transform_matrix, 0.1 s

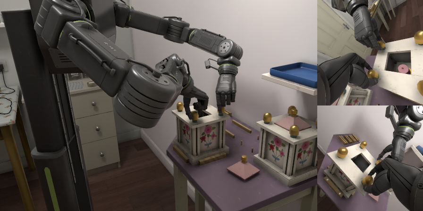R 395 -39 177, -1 -1 -100, 80 61 -1, 12, tips 11 23 104, 13 57 105, 6 36 60, -8 34 53, -18 33 48. L 490 9 177, 1 0 -100, 28 96 1, 11, tips 14 -23 104, 13 -58 105, 5 -36 57, -8 -34 51, -18 -33 46. Base. Camera 352 -877 555, -8 92 -37, 100 6 -6
right matrix: -0.606 0.796 -0.008 0.395 0.796 0.606 -0.006 -0.039 0.000 -0.010 -1.000 0.177; gripper: 0.012; thumb: 0.011 0.023 0.104; index: 0.013 0.057 0.105; middle: 0.006 0.036 0.060; ring: -0.008 0.034 0.053; little: -0.018 0.033 0.048
left matrix: -0.960 0.279 0.006 0.490 0.279 0.960 0.005 0.009 -0.004 0.006 -1.000 0.177; gripper: 0.011; thumb: 0.014 -0.023 0.104; index: 0.013 -0.058 0.105; middle: 0.005 -0.036 0.057; ring: -0.008 -0.034 0.051; little: -0.018 -0.033 0.046
base: 0.000 0.000 0.000

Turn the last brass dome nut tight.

right matrix: -0.926 0.378 -0.008 0.395 0.378 0.926 -0.008 -0.039 0.005 -0.010 -1.000 0.178; thumb: 0.011 0.022 0.104; index: 0.013 0.058 0.105; middle: 0.006 0.036 0.059; little: -0.017 0.033 0.048
left matrix: -0.969 -0.246 0.001 0.489 -0.246 0.969 0.009 0.009 -0.003 0.009 -1.000 0.177; gripper: 0.012; thumb: 0.013 -0.024 0.104; index: 0.014 -0.059 0.105; middle: 0.005 -0.036 0.056; little: -0.018 -0.033 0.047
